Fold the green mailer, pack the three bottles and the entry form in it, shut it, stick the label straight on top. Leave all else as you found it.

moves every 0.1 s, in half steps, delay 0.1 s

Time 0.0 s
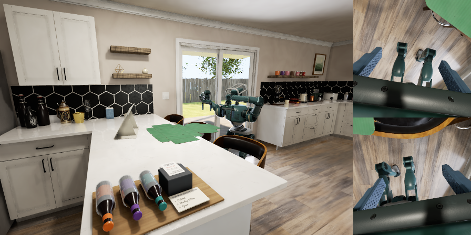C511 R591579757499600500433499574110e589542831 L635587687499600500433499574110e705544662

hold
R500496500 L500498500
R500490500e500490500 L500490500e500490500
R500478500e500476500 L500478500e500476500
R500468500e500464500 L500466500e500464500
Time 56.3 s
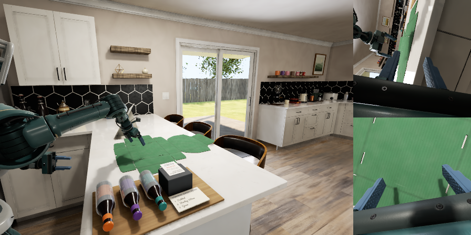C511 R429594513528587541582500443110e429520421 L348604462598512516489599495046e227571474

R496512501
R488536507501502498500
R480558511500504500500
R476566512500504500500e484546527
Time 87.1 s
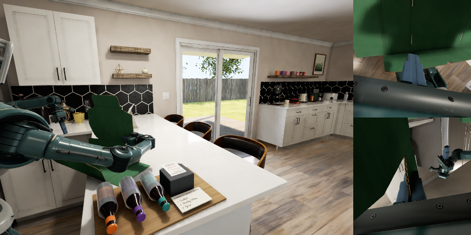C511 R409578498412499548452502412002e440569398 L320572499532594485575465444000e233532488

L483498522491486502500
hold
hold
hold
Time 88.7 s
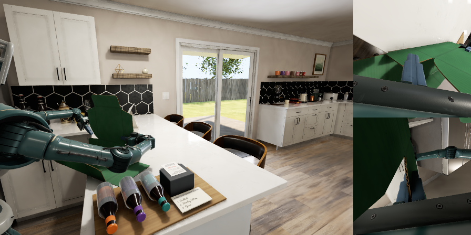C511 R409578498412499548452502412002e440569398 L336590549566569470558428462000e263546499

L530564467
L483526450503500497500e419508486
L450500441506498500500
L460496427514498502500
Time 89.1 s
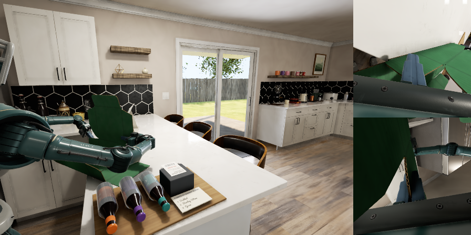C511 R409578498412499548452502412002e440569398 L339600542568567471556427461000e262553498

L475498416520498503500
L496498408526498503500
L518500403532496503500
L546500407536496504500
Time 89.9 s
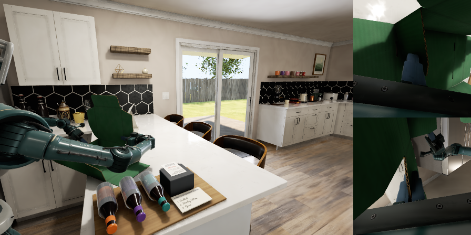C511 R409578498412499548452502412002e440569399 L351599510564576508564453438000e241546492

L607500532521490506500e615504534
L570484534e578496519
L502448501500500500500e498478501
L442420469493502496500e431462487
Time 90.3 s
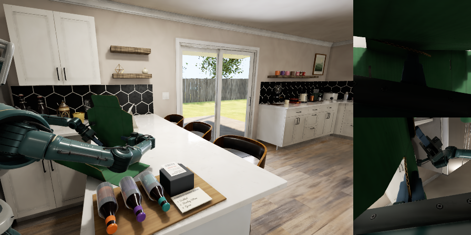C511 R409578498412499548452502412002e440569398 L369597514561577521568463437000e261546499

L415414454487504494500
L406432449473504499500
L397452447457504505500
L385468441446504508500
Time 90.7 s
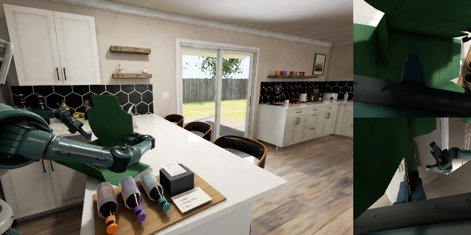C511 R409578498412499548452502412002e440569398 L351581504563577509566453441000e244539494

L383476436441504511500
L386490433443504509500
L391514428450504507500
L396534426459504507500
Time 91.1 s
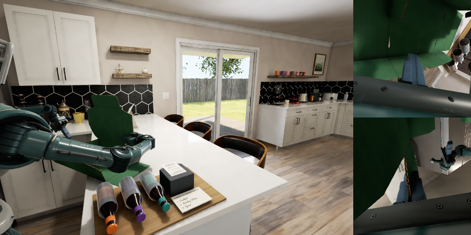C511 R409578498412499548452502412002e440569398 L328578490558578477568438461000e226538483

L401542423465504507500
L407550424467502506500
L413562430470502504500
L436580447476502504500
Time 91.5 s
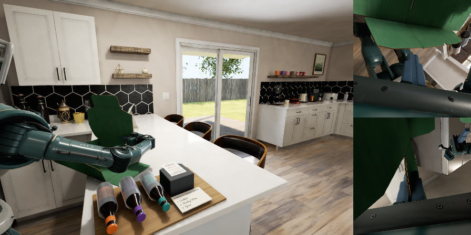C511 R409578498412499548452502412002e440569398 L308588474555572458570432476000e212539467

L470604473487502503500
L500590515
L514532562501502504500
L529478591506502508500
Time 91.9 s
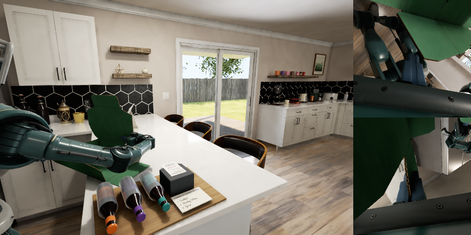C511 R409578498412499548452502412002e440569398 L303605472554569451570431481000e211540465

L552458589513504512500e553504564
L576460569518504517500e570496575
L596466543519504520500e588494580
L605476512519506520500e599494577
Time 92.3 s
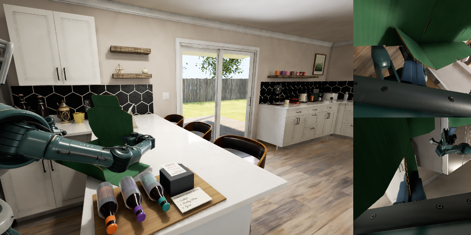C511 R409578498412499548452502412002e440569398 L315597489545578456576441473000e221541478

Re502494501 L606484484519506522500e606492569
L599494457516504519500e605494556
L586506430509502511500e584496540
L562520411e566506524
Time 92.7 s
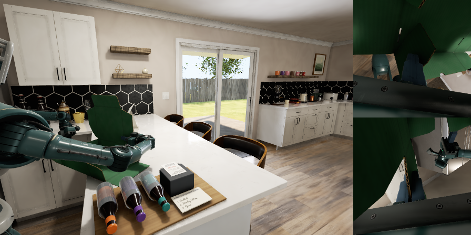C511 R409578498412499548452502412002e440568398 L336595484531588464582456464000e243540493

L535530397e542510514
L513508423
L496458491
L489412547
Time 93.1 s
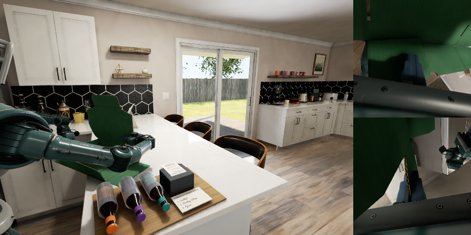C511 R409578498412499548452502412002e440569399 L343597467531589465583457463000e253541497

L483398560
L470422527493498496500
L447468467485498494500
L429516420481498495500
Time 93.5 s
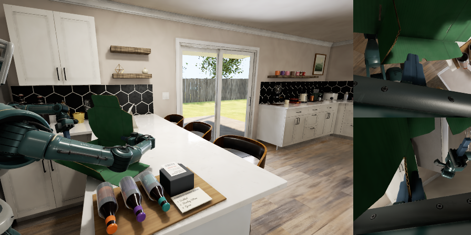C511 R409578498412499548452502412002e440568398 L338580475533587463582454466000e247535495

L426542409477498502500e423518462
L436566424476498506500
L457590453484498504500
L480588488498500499500
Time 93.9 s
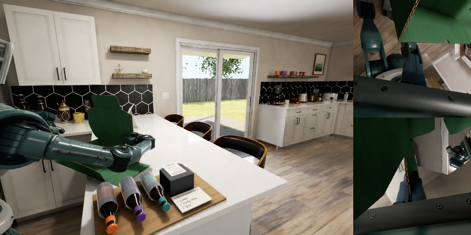C511 R409578498412499548452502412002e440569398 L324590458534580451583450475000e232539487

L506548522512500493500
L525508546525500486500
L531492554530500483500
L518474547525500486500
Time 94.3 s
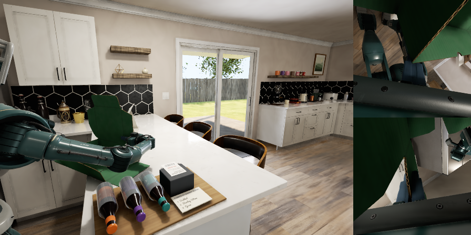C511 R409578498412499548452502412002e440569398 L326599463539583460579448469000e230543486

L491436531514500494500
L472412534508500500500
L469420560509500505500
L473442590512500508500
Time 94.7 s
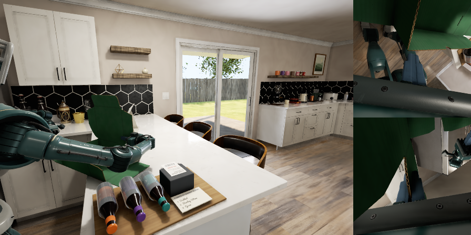C511 R409578498412499548452502412002e440569398 L324585471542585469578449463000e226539483

L476456610514502510500e507478504
L479462614516502511500
L480464617516502511500
L482472595514500510500
